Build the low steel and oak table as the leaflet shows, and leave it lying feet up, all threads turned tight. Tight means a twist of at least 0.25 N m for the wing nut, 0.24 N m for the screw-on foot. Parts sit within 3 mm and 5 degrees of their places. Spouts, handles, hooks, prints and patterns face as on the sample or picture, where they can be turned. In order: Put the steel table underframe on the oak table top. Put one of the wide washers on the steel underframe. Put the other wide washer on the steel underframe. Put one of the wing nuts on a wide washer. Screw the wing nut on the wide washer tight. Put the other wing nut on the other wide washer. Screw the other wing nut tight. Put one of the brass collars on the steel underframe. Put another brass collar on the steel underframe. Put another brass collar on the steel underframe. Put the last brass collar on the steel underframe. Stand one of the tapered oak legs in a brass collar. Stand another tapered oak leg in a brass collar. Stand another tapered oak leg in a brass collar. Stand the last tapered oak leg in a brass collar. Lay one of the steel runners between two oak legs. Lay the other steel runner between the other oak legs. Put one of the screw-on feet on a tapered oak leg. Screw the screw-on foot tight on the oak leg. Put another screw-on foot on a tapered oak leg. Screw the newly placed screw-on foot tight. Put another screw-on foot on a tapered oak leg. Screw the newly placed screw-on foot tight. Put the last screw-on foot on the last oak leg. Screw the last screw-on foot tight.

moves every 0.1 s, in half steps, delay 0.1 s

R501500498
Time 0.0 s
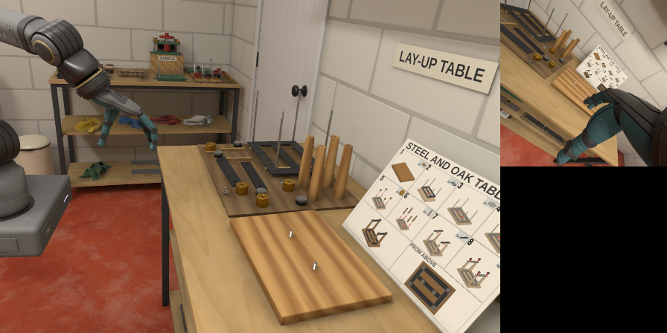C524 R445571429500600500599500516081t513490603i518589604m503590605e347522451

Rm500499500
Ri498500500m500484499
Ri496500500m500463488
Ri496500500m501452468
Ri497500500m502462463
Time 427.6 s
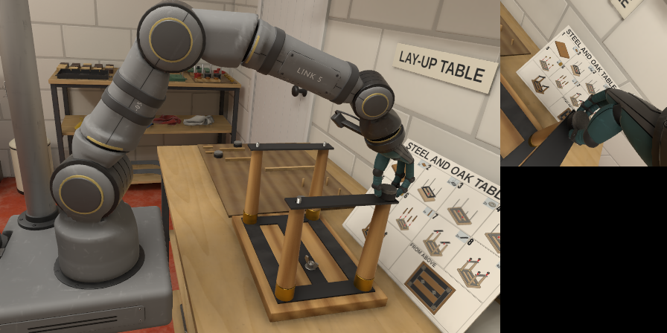C524 R573577411498600500598502521028t513519604i520559605m505559605e473512393

R501498498498642496500t503521494i498489497m500488496
R501498498497646497500t503520495
R503498500497650497500t502519495i499490498m500489497
R503498500496650499500t502518495m500490497
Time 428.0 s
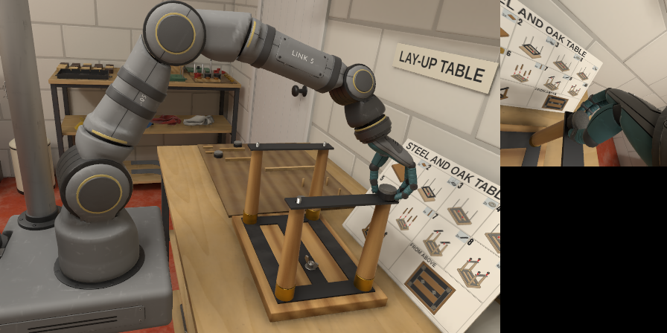C524 R574577411499600502586502449028t514518604i520559605m505559605e476517405

R503498500496650499500i499491498
R500498500496624499500t501510498i499496499m500496499
R499500502496580499500t501501500i500501500m500501500
R499500502497534500500t502500500i500502500m500501500
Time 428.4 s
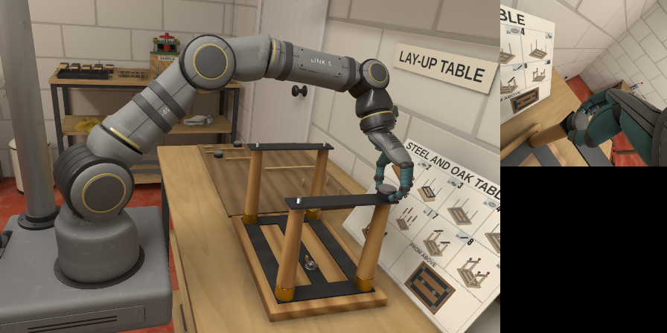C524 R574577411500600501528501404029t512517604i520558605m505559605e489531414

R499500502499498502500t502499500i500503500m500502500
R500500500499462502500t502499500i500503500m500502500
R500498500499422502500t501498500i500503500m500502500e439424473
R498498499500388500500t500496500i500504500m500505500
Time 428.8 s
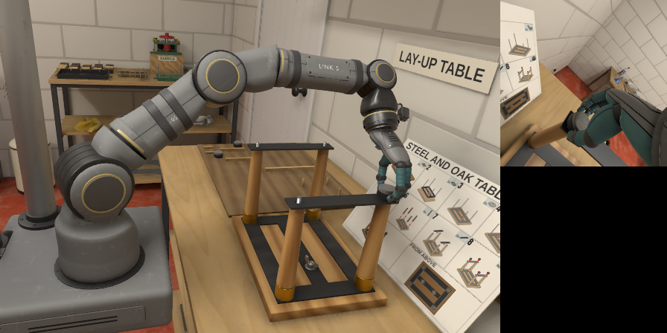C524 R574577411500600500530500405034t514515604i520562605m505561605e487528414

R498498499500368500500t499497500
R497500500500360500500i500503500
R496500502500358500500
R497500500501360498500
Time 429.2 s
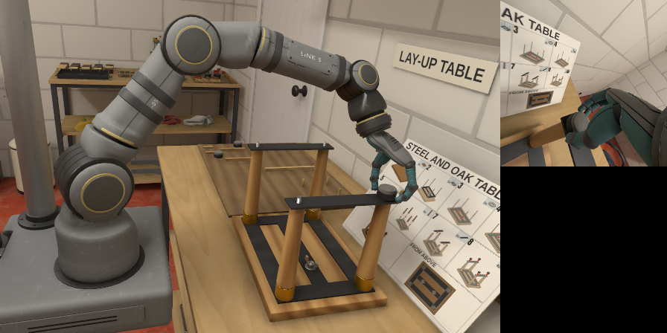C524 R574577411499600500584501445041t513512605i520565605m505566605e475515403

R498498499501364498500
R503496497501366496500
R505496497501364496500
R505496497503360497500
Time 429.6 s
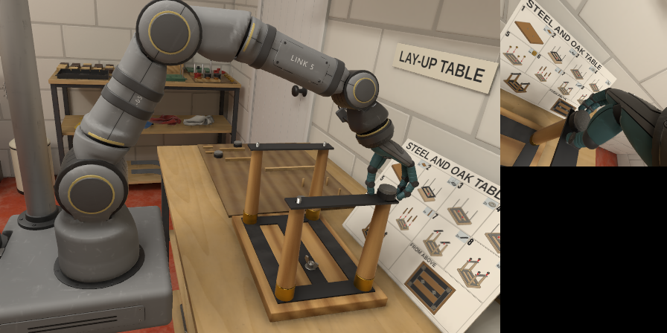C524 R573578411498600499599502516041t513512605i520566605m505566605e474512391

R504496498504358498500
R506494500506356500500t500505500i500496500m500495500
R503494500506356500500t500506500i500495500
R503496497507372501500m500495500
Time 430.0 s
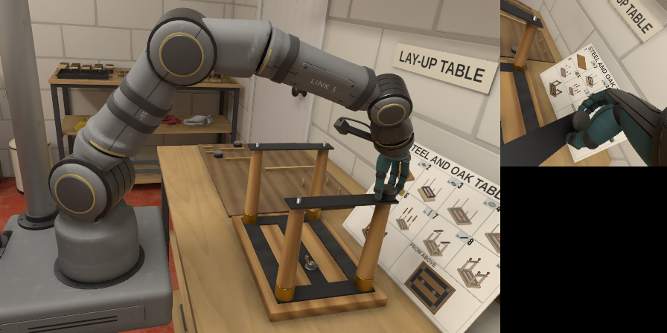C524 R573577412500600498560502580038t513514605i520564605m505564605e485520380

R500498494506412500500t500502500i500495500m500495500
Rt499503499i500499500m500499499
R500500497t499512497i499496499m500495498
Rt501522494i499491498m500491497
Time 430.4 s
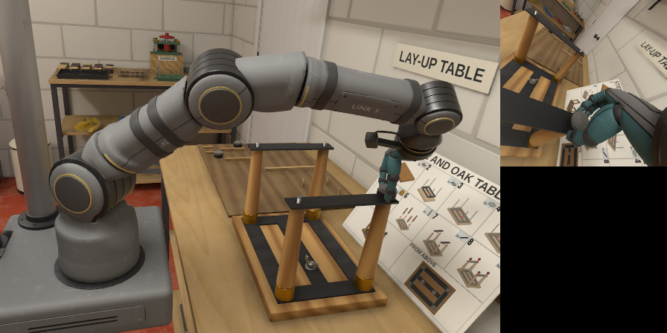C524 R574577411501600500518500598031t514516604i520561605m505560605e494529378

Rt501522494i499489497m500490496
R500500500i499488497m500489496
Rt501521494
Rm499490497
R500498500500520500500t502520494
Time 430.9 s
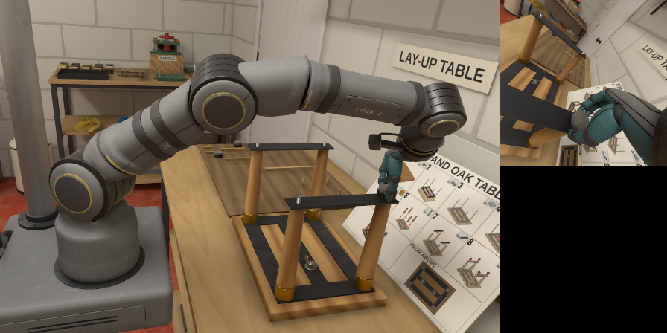C524 R574577411500600500517500599028t514519604i520560605m505559605e494530378

R500498500500560500500
R500500500500602500500t502518495i499490498m500491497
R500500500500630500500i499491498m500492498
R498500499500640500500t502518496i499492498m500493498
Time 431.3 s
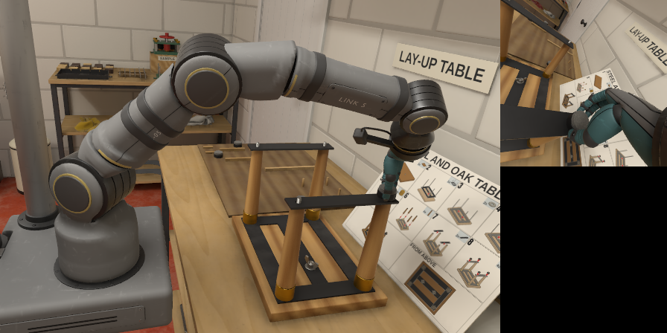C524 R574577411500600499556501583028t513518604i520559605m505558605e485520380

R498500499500640500500t502519495i498491498m500492498
R498500499501638498500t503521494m500491497
R500500500501636498500t503522494i498489498m500490497
R500500500500636497500t503521494i499489497
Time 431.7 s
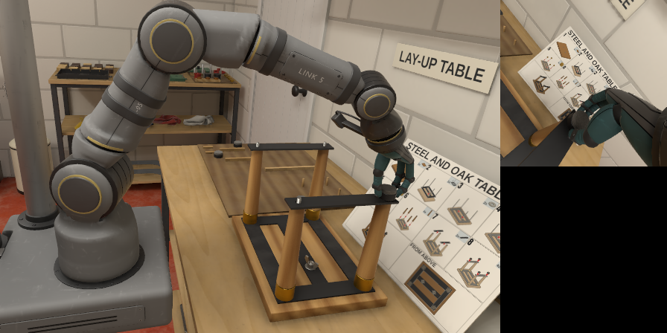C524 R573577411498600500597502523028t513519604i520560605m505559605e474513391

R502500501500638497500
R503500500497644497500
R503498500497648497500
R503498500494650498500
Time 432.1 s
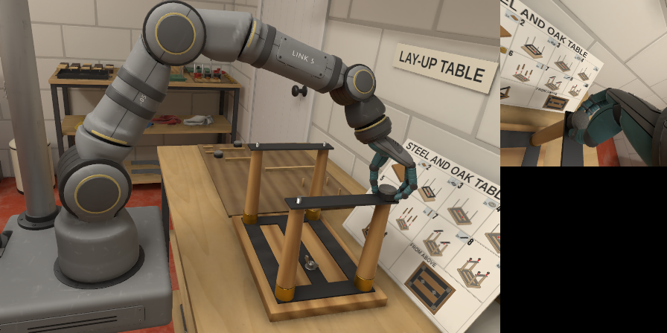C524 R573577411498600502587502450028t513519604i520560605m505559605e475515403

R503498500494650498500
R503498500496644499500t503517496i499492498m500493498
R502500501496606499500t501507499i500497500m500498499
Rt501500500i500501500m500501500
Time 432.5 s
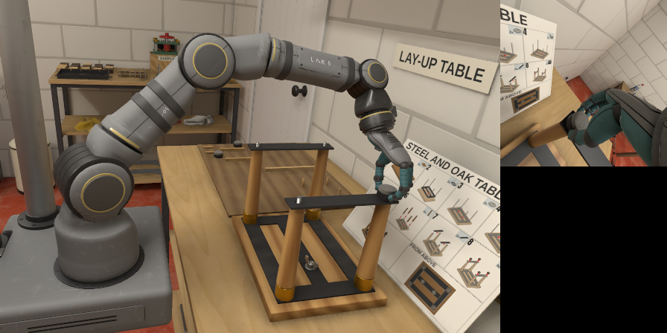C524 R574577411500600501529501404029t512517604i520559605m505559605e488530413

R500500500497516500500t501500500i500502500m500501500
R500500500500486500500t502499500i500503500m500502500
R500500500500446500500t502499500i500503500m500502500
R498500499500408500500t502496500i500505500m500505500
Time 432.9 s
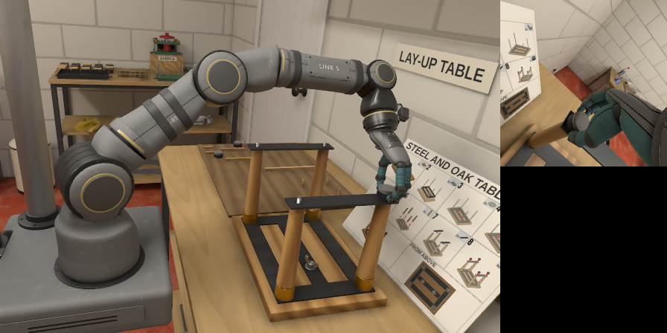C524 R574577411500600500529500404033t512516604i520562605m505561605e488530414

R498500499500378500500t501496500i500503500m500505500
R497500500500364500500i500502500
R497500500500358500500t500499500i500501500
R497500500500358500500
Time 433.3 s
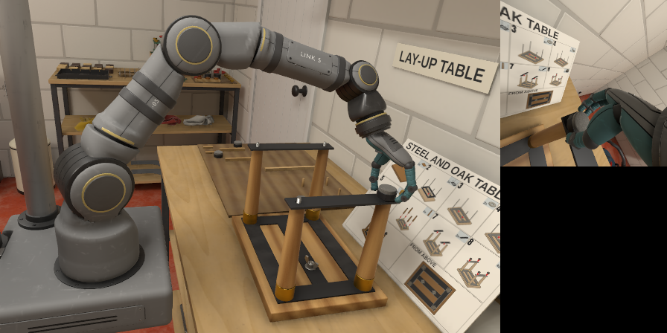C524 R574578411499600500583501444041t513512604i520565605m505566605e476516405

R498498499500360497500
R501498498500364497500
R503496497501366496500
R505496497503364497500
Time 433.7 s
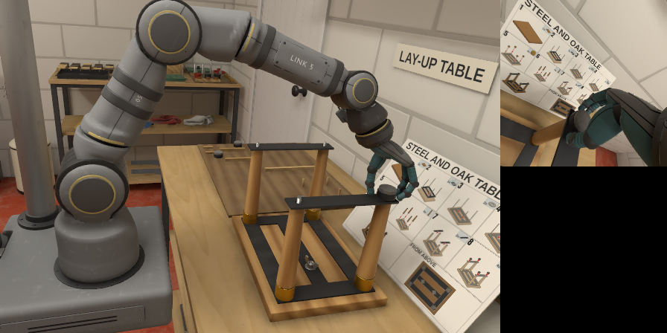C524 R573578411498600499599502515041t513512604i520565605m505566605e473512393

R505494497504360498500
R506494500504358498500t499502500i500499500m500499500
R506494500506356500500t499506500i500495500m500495500
R503494500506356500500
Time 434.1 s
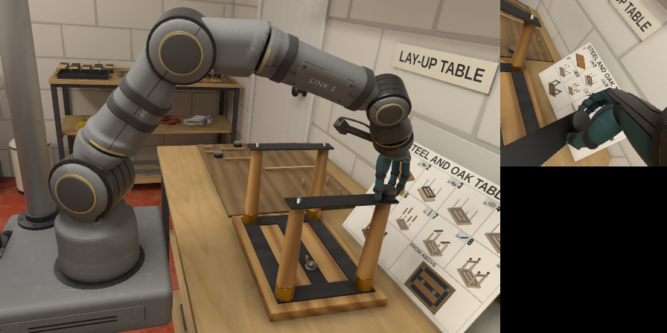C524 R573578412500600498562502578038t513514604i520564605m505565605e483518382

R501498496506388500500t500505500m501495500
Rt500499500i500496500m501495500
R501500496504502501500t499506499i499499500m500498499
R500500500502564501500t500516496i499494499m500494498
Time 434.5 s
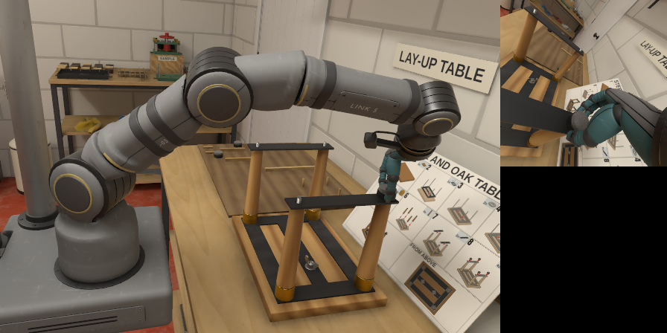C524 R574577411501600500522500598032t514515605i520560605m506560605e493528378

R498500499502612501500t502526492i499490497m499491496
R498500499500636500500t503528491i499488497m499489496
R500500500500642500500t504529489i498487496m499488495
R500500500500642500500t504529489i498487496
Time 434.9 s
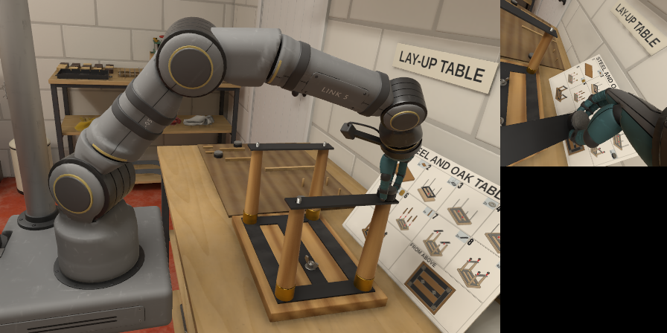C524 R574578411499600499575501566028t512519604i520559605m505559604e480516383

R500500500501638498500t504528490m500488496
R501498498501636498500t504526491i498487497m500488496
R503498500501636496500t504524492i498488497m500489496
R503498500500640497500t504522493i498489497
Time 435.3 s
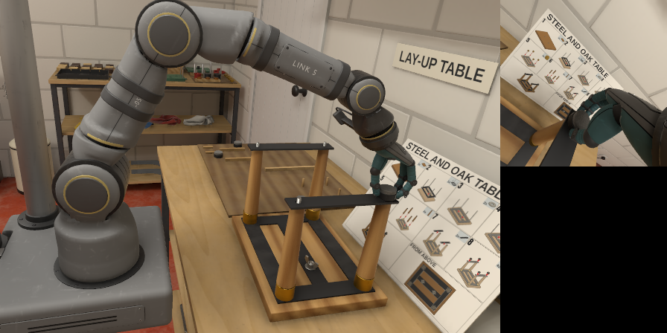C524 R573578411498600501600502498028t513519604i520560605m505560604e473512395

R503498500498646496500t503520494m500490497
R504498498495650496500i499490498m500491498
R504498498494650498500t502519495
R504496498494650498500m500492498
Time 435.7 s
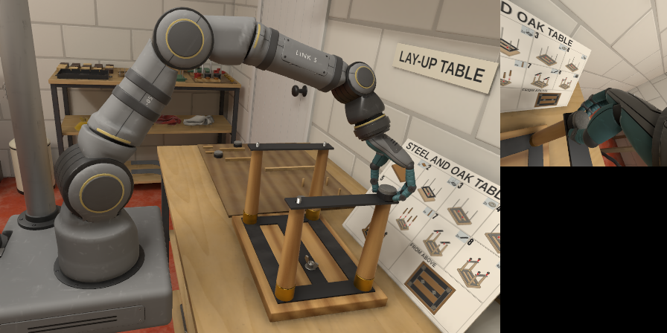C524 R574578411499600501570502429028t513518604i520559605m505559605e479519408

R501498498496632499500t501512498i499495499m500495499
R500498500496590499500t501503500i500500499m500500499
R497500500498544499500t502500500i500502500m500501500
R497500500500506500500t502500500i500503500m500502500
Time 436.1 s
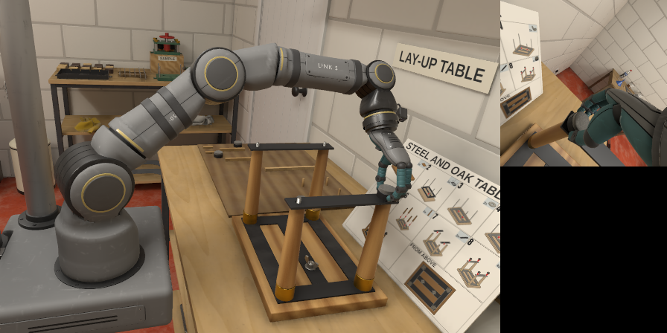C524 R574577411500600500521500402031t512517605i520560604m505560605e490533414

R498498499500472500500t502499499i500503500m500502499
R498498499500430500500t501498499i500503500m500503499
R501498498500394500500t501495499i500504500m500505500
R498500499500370500500t500495500m500503501
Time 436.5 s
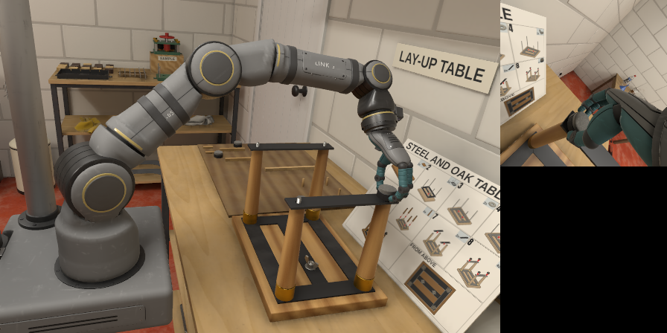C524 R574577411500600500547500412037t514514604i520563605m505563604e484525412

R497500500500362500500t499497501m500502501
R497500500500358500500t499500501i500501501
R499500502501358498500
R500498500500362497500
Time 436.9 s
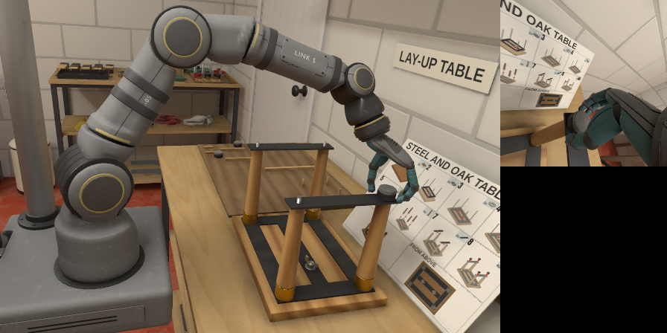C524 R573578411498600500595502468041t513512605i520566605m505565605e474514401

R501496498500366497500
R503496497501366496500
R505496497503362497500
R505496497504358498500
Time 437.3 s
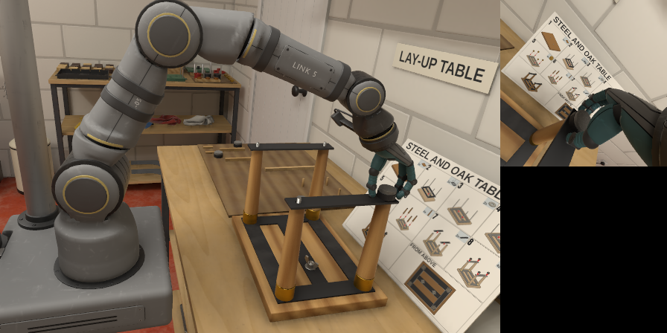C524 R573578411499600498592502539041t513512605i520566606m505565605e475513389

R506494500506356500500t500504500i500496500m501497500
R503494500506356500500t500505500i500494500m501495500
R501496498506364500500t500506500
R501498496506402500500t500505500i500495500m500495500
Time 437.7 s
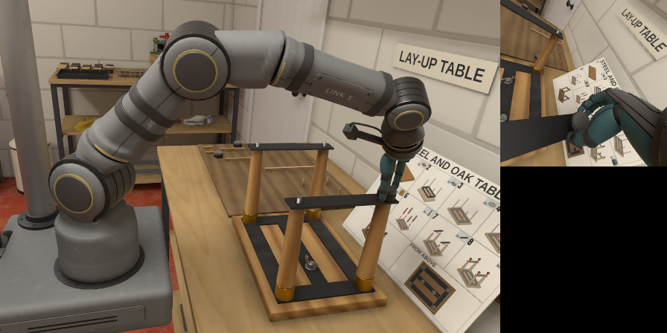C524 R574577412500600498539502592033t513515605i520561606m506561605e489523380

Rt500504499i500498499m500499500
Rt499514497i500494499m499495499
Rt500525492i499488496m499490496
Rt501530489i498484495m499487494
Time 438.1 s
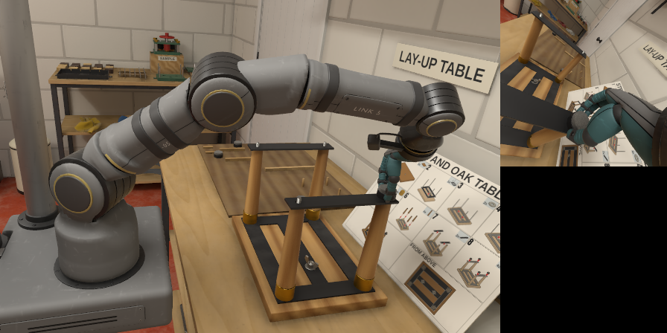C524 R574577411501600500516500599028t515518604i520559605m505560605e494529379

Rt500528490m500488495
Rt500527491m500487496
R501498498502502501500t500526491i498485496m500488496
R501498498502514501500t499524492i499486496m500489496
R503498500500552500500t499521494i499489497m500491497
R503500500499594502500t499518495i499490498m500492498
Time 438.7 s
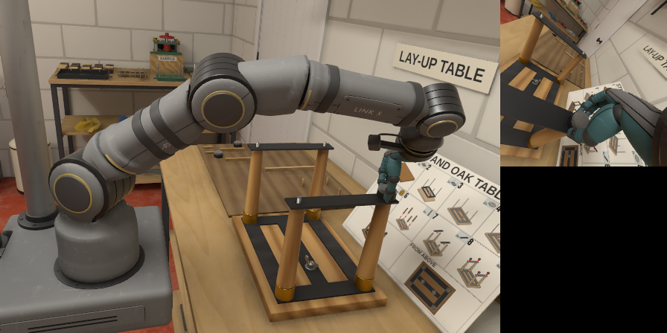C524 R574577411500600500519500598027t515519604i520558605m505559605e493528378

R501500498500626500500t499516496i498491498m500493498
R501500498500642500500t499514497i499493499m500494499
R501500496501644498500t500513497m500495498
R501500496501640498500t500508498i499496499m499497499
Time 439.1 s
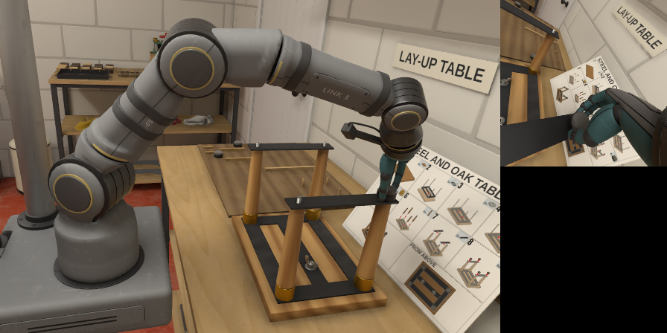C524 R574578412499600499574501567028t513518604i520558605m506559605e479515385

R501500496501636498500t501509499m499496499
R501500498501634498500t502511498i498493499m499494499
R503500497500638497500t502517496i498490497m500491497
R503500497498642496500t503520494i498488497m500489496
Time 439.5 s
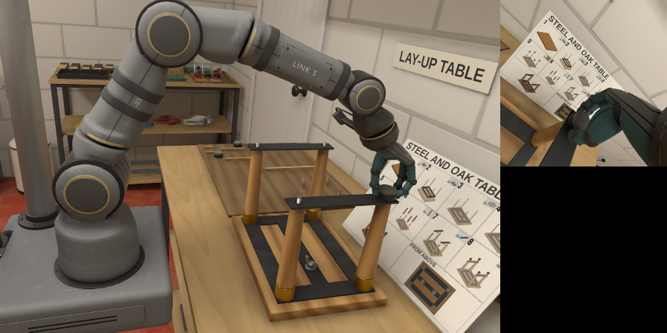C524 R573578412498600501600502500029t513519604i520559606m505560605e473513396

R503498497497648497500t503519495
R501498496496650499500
R501498496496650499500m499490497
R500498497496648499500t501518495i499490498m499492498
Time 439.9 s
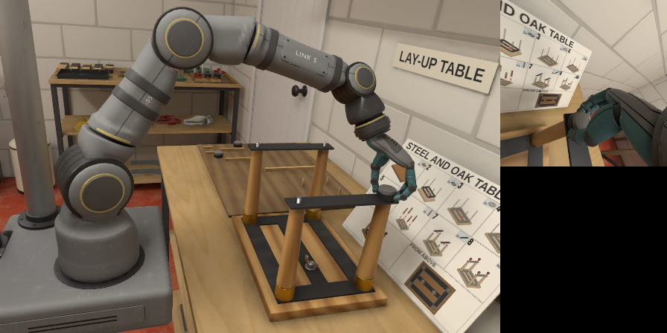C524 R574578411499600502571502430028t514518605i520558605m506559604e480521410

R498498499496616499500t500509498i500496499m500497499
Rt500501500i500501500m501501500
R497500500497524500500t501500500i500502500m501502500
R497500500500492500500t501499500i500502500m500502500
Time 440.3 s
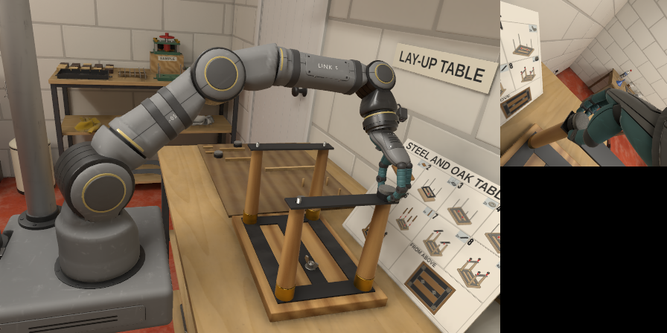C524 R574577411500600500520500402030t513517605i520559605m506560605e490533415

R498500499500454500500t501498500i500502500m500502500
R500500497500414500500t501496500i500504500m500503500
R498498499500382500500t500495500i500506500m500504500
R498500499500366500500t499497500
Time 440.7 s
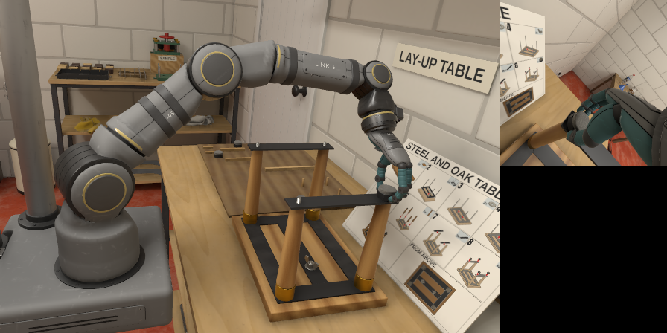C524 R574578411500600500545500411036t514514605i520562605m506563605e482524412

R497500500502358501500
R499500502500358500500t499500500i500501500
R499498502501360498500
R500496500501364498500t500501500
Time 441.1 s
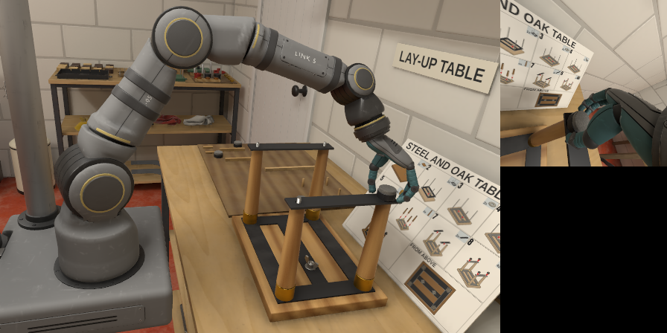C524 R574578411498600500594502466041t513512605i520566605m506566605e473513400

R503496497503366497500
R504496495503364497500
R505494497503360497500
R504494498505356497500
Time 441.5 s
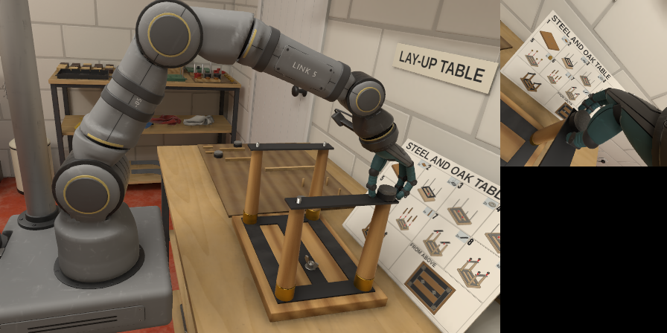C524 R573578411498600498593502537041t513513605i520566605m506566605e476514388

R504494501507356498500t500505500i500495500m500495500
R503494500506356500500
R503496497506380500500t500505500i500495500
Rt499500500i500495500m500496501
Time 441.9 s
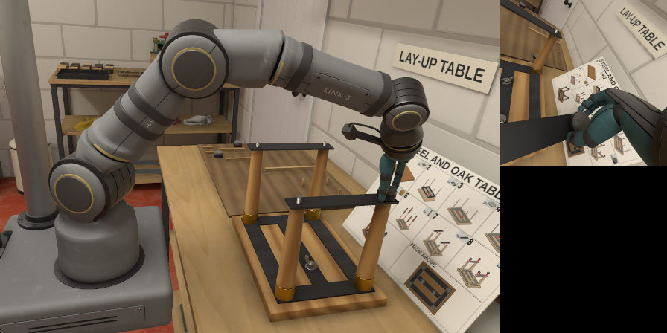C524 R574578412500600498541502591034t514515605i520562605m506562605e490525380

R501500496504486501500t499505499i499498500m500499500
R501500498502554501500t500515497i499494499m500495499
R498500499502604501500t502525493i498490497m499491496
R498500499500632500500t503527491i499488496m499489495
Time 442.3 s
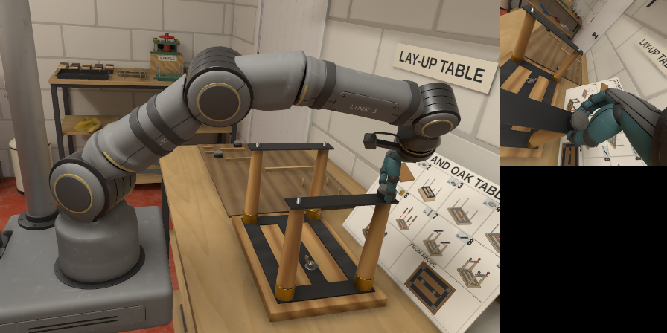C524 R574578411500600500535500594030t513517605i520560605m506559605e488523380

R498500499500642500500t503528490i499487496
R498500499500642500500t504529490i499485496m500487496
R500498500501638498500t504527491m500488496
R500498500500636497500t504526491i498486496
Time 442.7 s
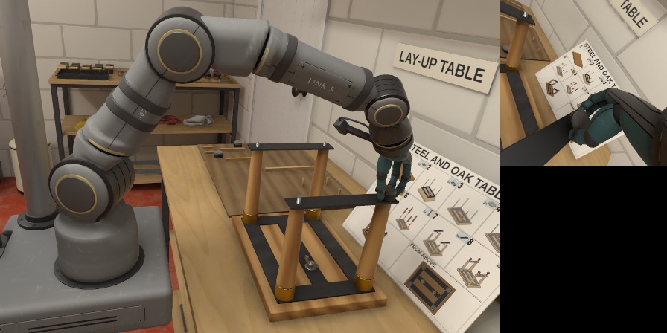C524 R574578411498600499589502545027t512519604i521559605m505559604e475513389

R502498501501636496500t504523493i497487497m500489497
R502498501500640497500t504520495i498489498m500491498
R502498501498644496500t504518496i498490498
R503498500497648497500t504516496i499491498m499492498
